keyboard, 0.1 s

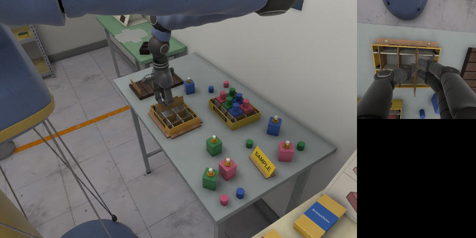R -113 661 893, -4 100 7, -49 -8 87, 0, tips 0 -9 176, 15 10 177, -15 10 178. Base. Camera 748, -5 65 76, 100 8 0

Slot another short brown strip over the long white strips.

> f2
